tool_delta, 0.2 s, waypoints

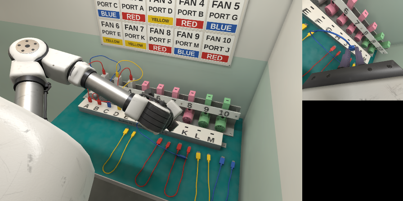R 61 518 509, 26 70 67, 72 -60 34, 16. Base. Camera 691, -1 65 76, 100 1 0

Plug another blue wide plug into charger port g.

R530451527500500539484 B500500500
